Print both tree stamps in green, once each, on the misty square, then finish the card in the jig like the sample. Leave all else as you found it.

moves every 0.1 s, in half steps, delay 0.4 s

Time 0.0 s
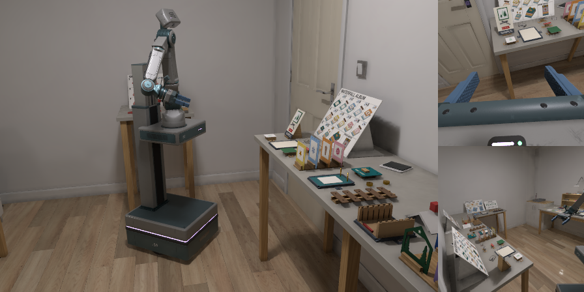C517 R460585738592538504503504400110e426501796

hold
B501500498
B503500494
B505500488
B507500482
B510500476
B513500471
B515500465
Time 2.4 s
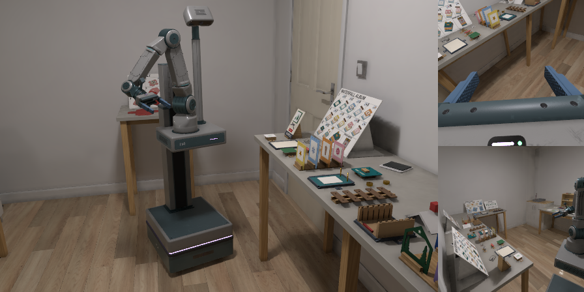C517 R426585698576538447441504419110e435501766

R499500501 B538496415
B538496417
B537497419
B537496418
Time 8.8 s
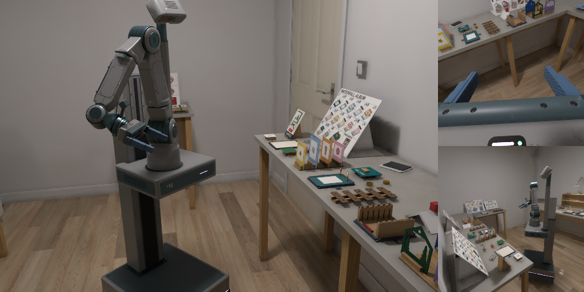C517 R460585545591538486483505402110e437501608

B525503558
B524503556
B523503553
R499500499 B521502548
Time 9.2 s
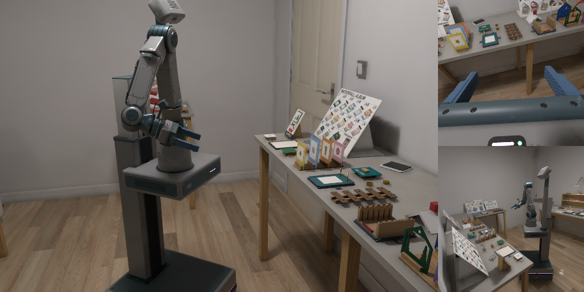C517 R491585548592538508507505400110e454501604

B520502545
B518502543
B517502541
B516502536
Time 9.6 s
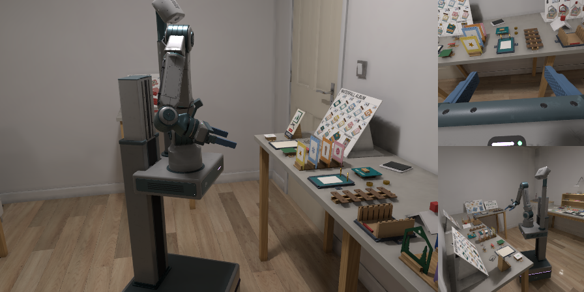C517 R514585554589538524524505403110e466501603

B514502534
B512502530
B511501527
B509501524
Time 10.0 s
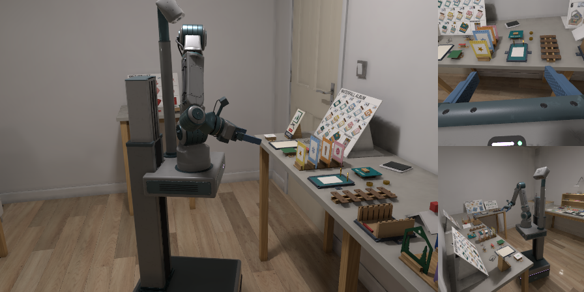C517 R532585563585538537538504408110e478501604

B507501520
R497498500 B506501518
B505501514
B503501510
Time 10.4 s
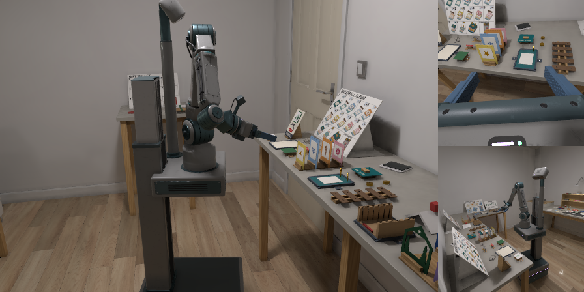C517 R544585570581538545547505412110e487501606

R499500499 B501501506
hold
hold
hold
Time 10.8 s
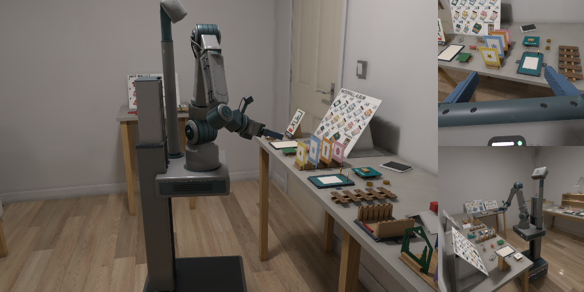C517 R549585574579538548551505414110e491501608

hold
hold
hold
R520496517496498504464 B500500500
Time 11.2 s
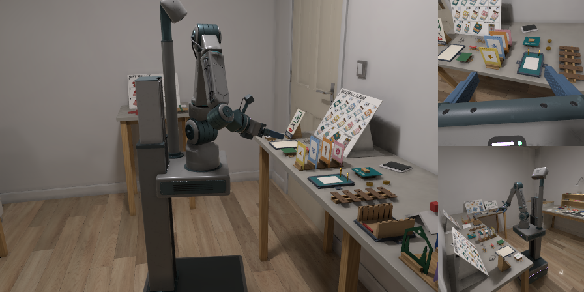C517 R549585574578538549551504414110e491501608

R541492536494494508500
R560488556491492511500
R572488567491492511500
R574490576491492511500
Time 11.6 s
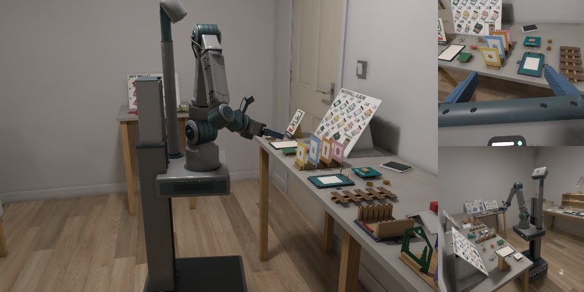C517 R551585575578540549552504415105e491500609

R574494581491492511500
R573498583491492511500
R570500585490492510500
R567504585490494510500
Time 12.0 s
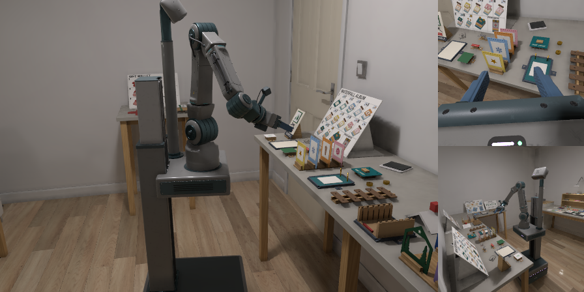C517 R565583590570549551557504418074e487499618

R564506588493494510500
R563510590491494508500
R562514591491494508500
R559516594491494508500
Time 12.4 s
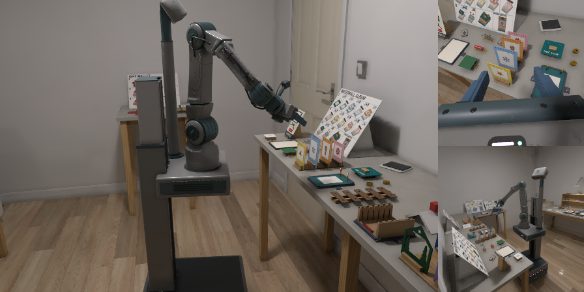C517 R579583606564557551561503421074e486499622

R556518594491494508500
R552522595493494507500
R549526598493494507500
R546530598493494507500
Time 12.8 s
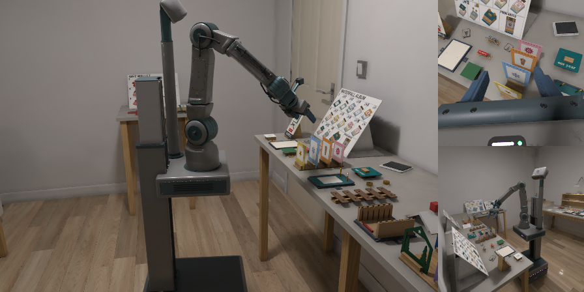C517 R593585626557565550565502424074e489499623

R543532598494494506500
R540534598494496506500
R537536598494496506500
R533540599496496504500
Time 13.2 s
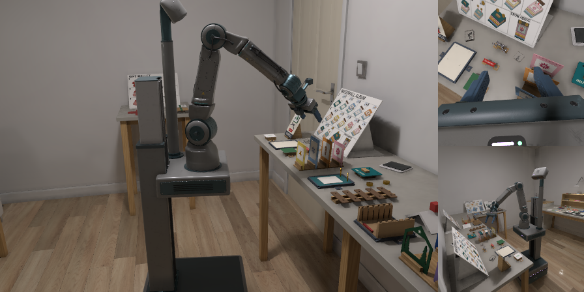C517 R605591650550572549569502427074e502501624

R530542596497498503500
R526544598497498500500
R523546598
R520550598
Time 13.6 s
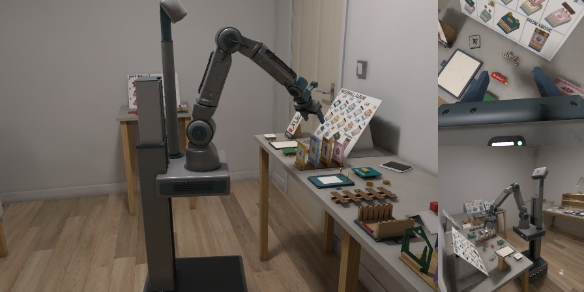C517 R613599671545576547571502430074e515505627

R516552596
R511554596
R509556595
R505560591
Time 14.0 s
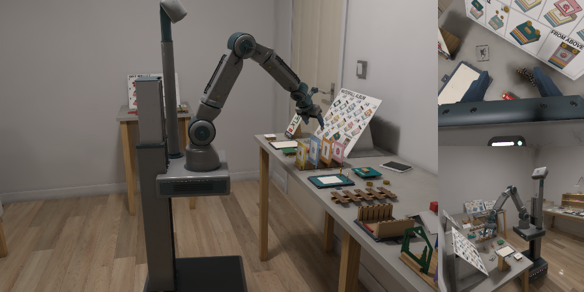C517 R618610693544576547572501430074e528511636

R501560586
R497552571499500499500
R494540548
R496522524
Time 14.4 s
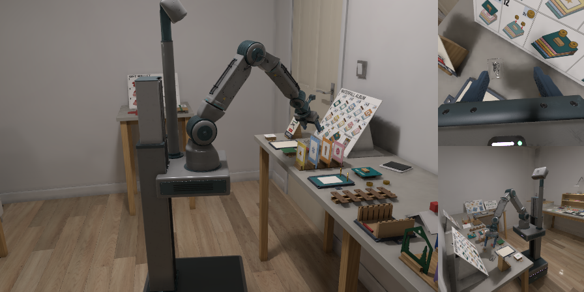C517 R620621711544576547572501430074e536517645

hold
hold
hold
hold
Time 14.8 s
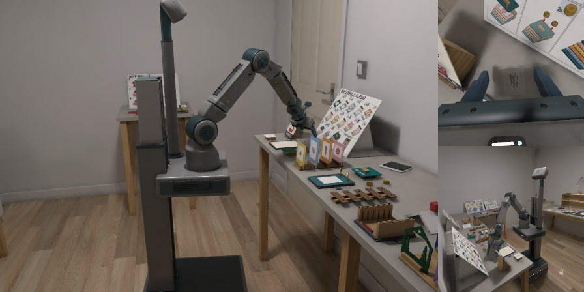C517 R619631725545577546572500430074e542526657

hold
R501518493500498500482
R504534490500496500500
R504536493
R500526500
R497514500
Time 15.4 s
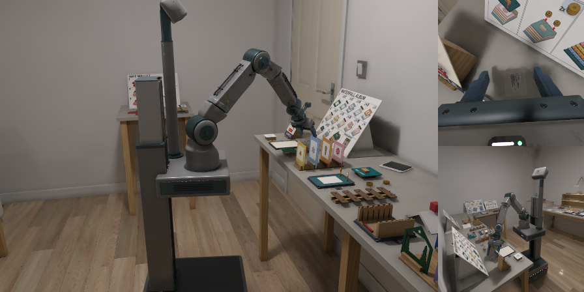C517 R619632725545576546572500430074e544527655

hold
hold
R500500500500500500475
hold
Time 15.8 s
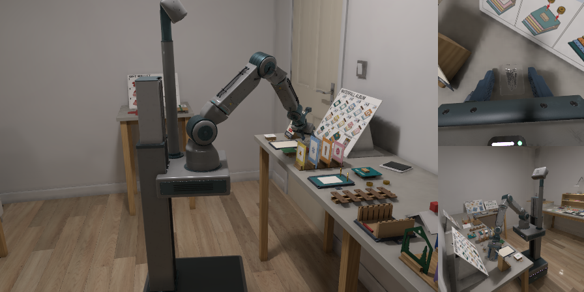C517 R620638724544577547573500431056e549531652

hold
hold
hold
hold
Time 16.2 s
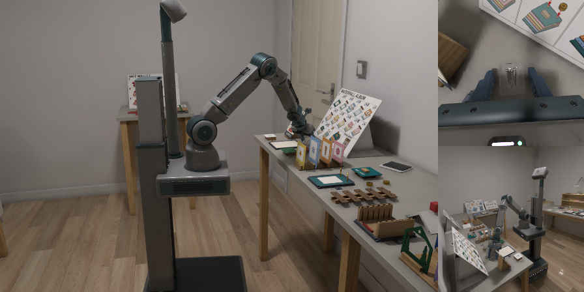C517 R620639724544577547573500431040e549531651

R503482494
R504464484
R510448459
R520442432500502500500
R529442415500504500500
R532446410500504500500
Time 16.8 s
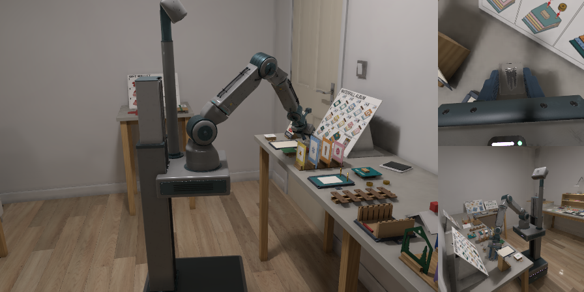C517 R620636723544576547573500431040e547529652

R535450407500506500500e481474455
R537454404500506500500
R540458404500506500500
R543462404500506500500
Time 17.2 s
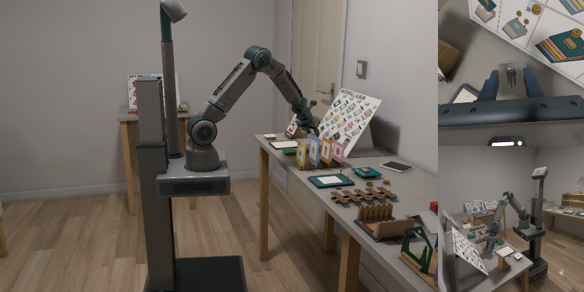C517 R625624708545576546571500430040e541521644

R546468404500508500500
R549474404500508500500
R552478404500508500500
R556482403500508500500
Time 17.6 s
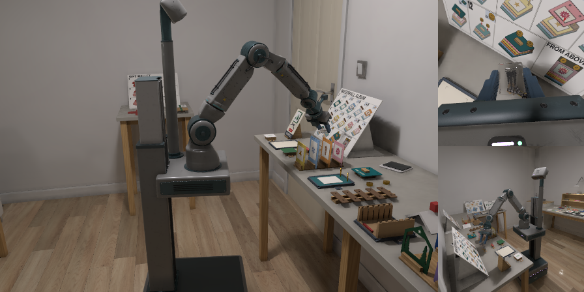C517 R634614687547576544568500427040e538517635

R559488403500508500500
R562494406500510500500
R566504410499510499500
R569512413499510499500
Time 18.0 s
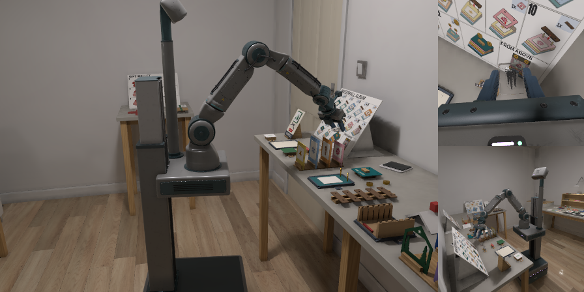C517 R643609669549576542564500423040e539518630

R573520417501510499500
R576528420501510499500
R577540430500512500500
R577552438500512500500
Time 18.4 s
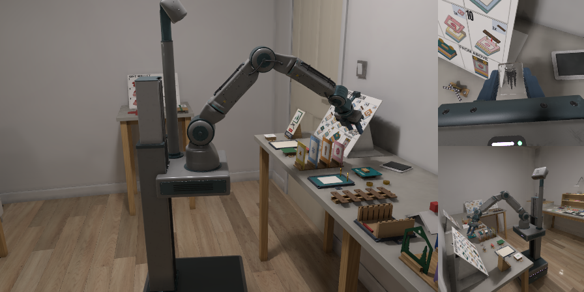C517 R658608646552577537558500419040e549526624

R577562450500512497500
R572566460500512497500
R558560476500510497500
R540548489499508499500
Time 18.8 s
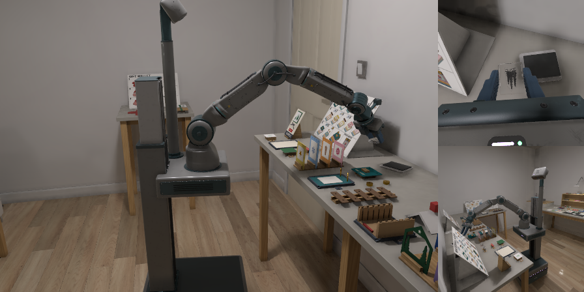C517 R673614631554577534553500415040e558537620

R520526497
R506508500
hold
hold
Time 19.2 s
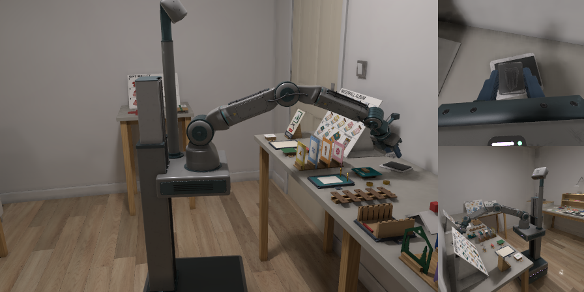C517 R688630622557577529545500411040e571562618

R500510500
R500520500
R500522500
R500514500
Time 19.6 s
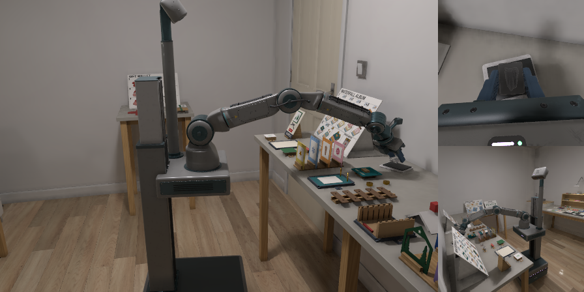C517 R690632621558576528544499410040e572563618

R500510500
R500510500
hold
R499508501501500501500
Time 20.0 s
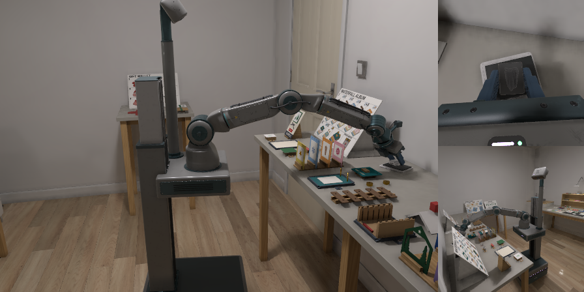C517 R690635621558577528544500410040e572565618

hold
hold
R499488501
R496466501500498500500
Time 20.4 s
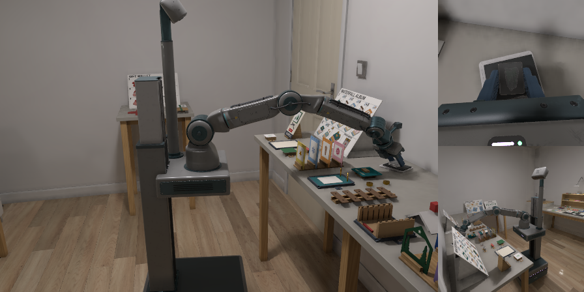C517 R690636621558576528544499410040e572566618

R489432508500486500500
R477412517500472500500
R467410529500462500500
R460414539500460500500
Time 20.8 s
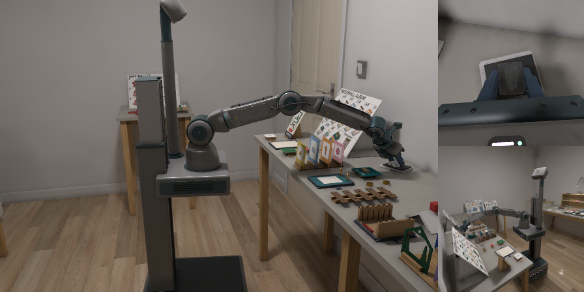C517 R690636621558577529544500410040e572565618

R454420548500460500500
R452426553500460500500
R449432556501460501500
R446438559501460501500
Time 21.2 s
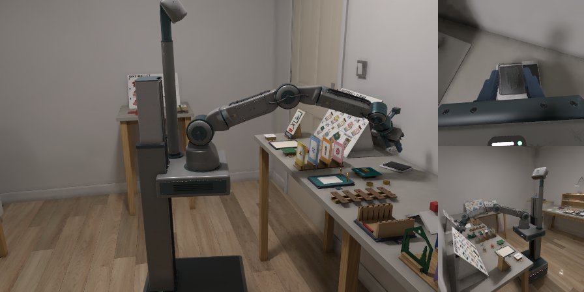C517 R686619625552576538559500420040e569557616

R443446562500460500500
R442450563499460501500
R442456566499460501500
R442462566500460500500
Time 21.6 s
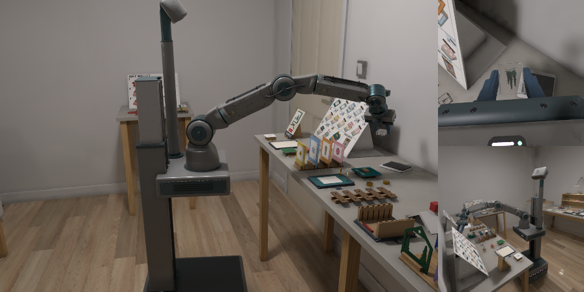C517 R674601638537576553582500443040e564547617

R439468566501460501500
R437474565501460501500
R437480567500460500500
R436482566500460500500
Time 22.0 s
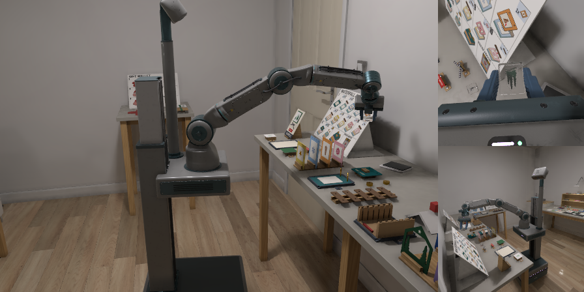C517 R663591650522577560594499466040e562543619

R436488566500462500500
R436492566499462501500
R434498567499460501500
R434502567500460500500
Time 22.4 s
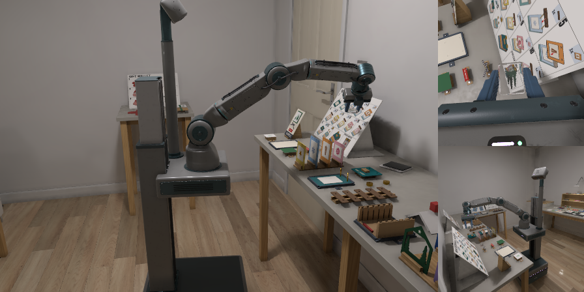C517 R648585666501576565600499500040e559538625

R433508566500462500500
R433510566500462500500
R432516567500460500500
R433522566500460500500
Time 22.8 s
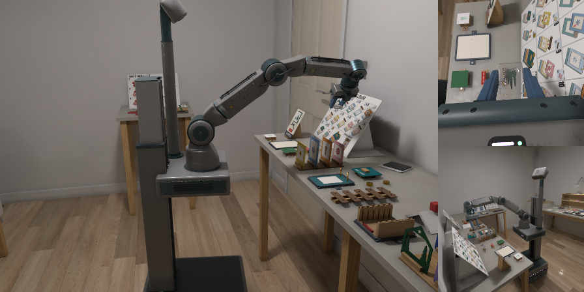C517 R634584680482577562596500529040e557535631

R434526565500462500500
R433530563499462501500
R432534565499460501500
R432538565500460500500
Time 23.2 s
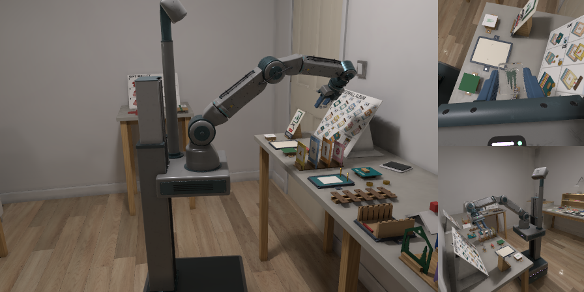C517 R619587695465577554583499556040e555534638

R433542563500462500500
R436544560500462500500
R436550560500462500500
R437554559500462500500
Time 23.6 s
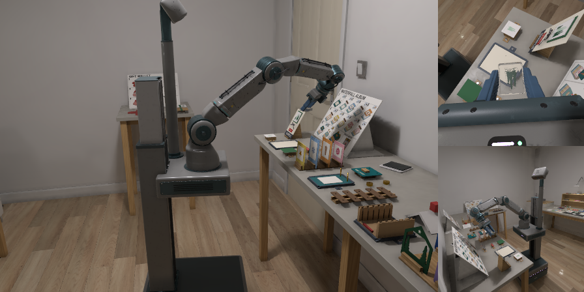C517 R604594709450577541563500578040e555536648

R439556558500462500500
R440558556500460500500
R440562553500460500500
R444564549500462500500
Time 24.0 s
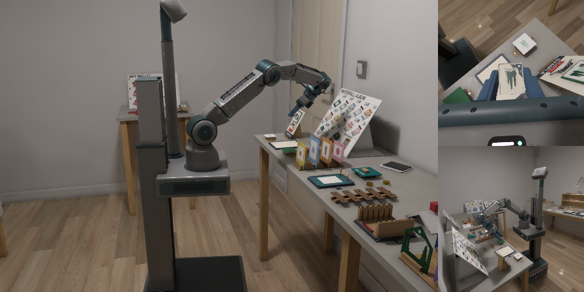C517 R592602721442577527541500591040e555540656

R450560543501462499500
R457556536501464499500
R469544525500470500500
R483530514500480500500
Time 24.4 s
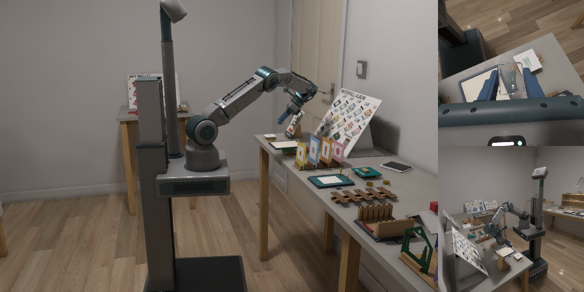C517 R577617735436576506509500600040e554551672

R493514507500490500500
hold
hold
hold
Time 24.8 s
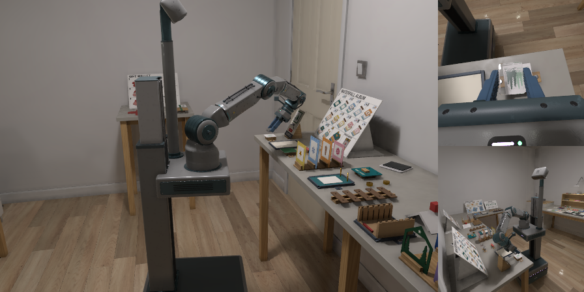C517 R569628741436577491486500599040e552559681

R503506494
R504512490
R504512493
R501510499
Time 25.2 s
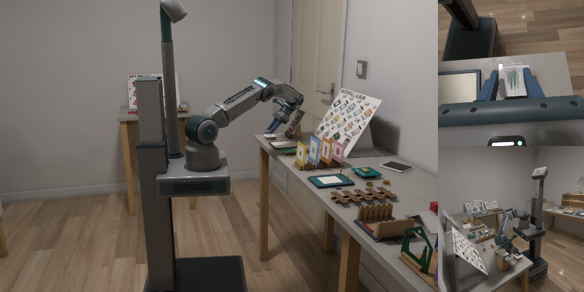C517 R568630742437577488482500598040e552561683

R500510500
R500510500
R500506500
hold
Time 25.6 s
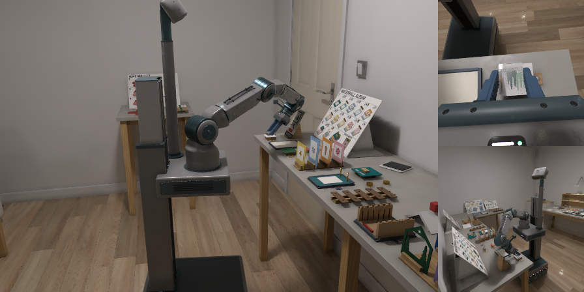C517 R569632741437577488482500598040e552562682

hold
R500506500
R500510500
hold
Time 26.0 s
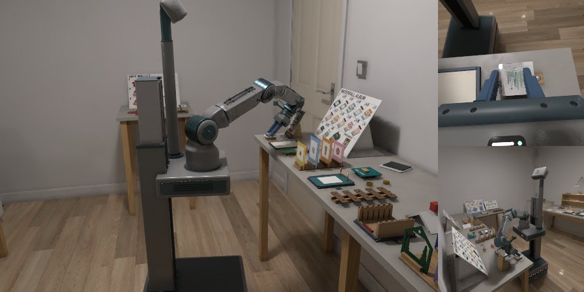C517 R569633741437576488482500598040e553562682

hold
R500492500
R500470500499502499500
R506436500499514499500
